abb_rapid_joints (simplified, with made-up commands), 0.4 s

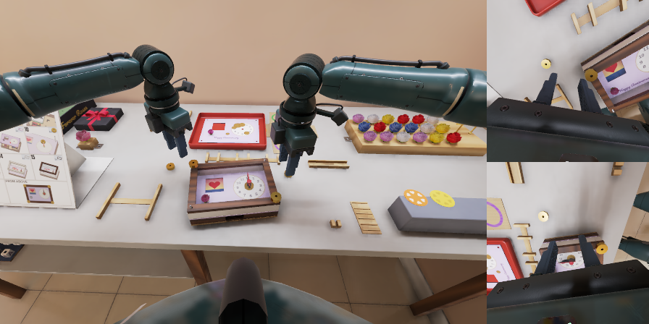R joints 96 30 -95 96 95 -87 -36, 469 -104 107, 0 0 -100, -98 -19 0, 39. L joints 93 34 -92 84 92 -90 8, 527 173 106, 0 0 -100, -66 -75 0, 39. Torso joints 326. Base. Head 0 44. Camera 111 0 458, 72 0 -69, 0 -100 0
T_ROB_R: MoveAbsJ [95.9,30.4,-95.2,96.4,94.7,-87.2,-35.6], v10, fine, tool0;
T_ROB_R: g_MoveTo 38.8;
T_ROB_L: MoveAbsJ [92.9,34.4,-92.1,84.0,92.3,-89.8,8.5], v10, fine, tool0;
T_ROB_L: g_MoveTo 38.7;
Set_torso [326.0];
Set_base [0.0,0.0,0.0];
Set_head [0.0,44.0];

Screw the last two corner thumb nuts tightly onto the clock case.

T_ROB_R: MoveAbsJ [94.6,29.7,-94.6,90.4,93.7,-87.7,-82.6], v80, fine, tool0;
T_ROB_R: g_MoveTo 41.8;
T_ROB_L: MoveAbsJ [92.1,35.3,-91.7,82.0,91.5,-89.7,46.4], v50, fine, tool0;
Set_torso [331.4];
Set_base [0.0,-0.1,0.0];
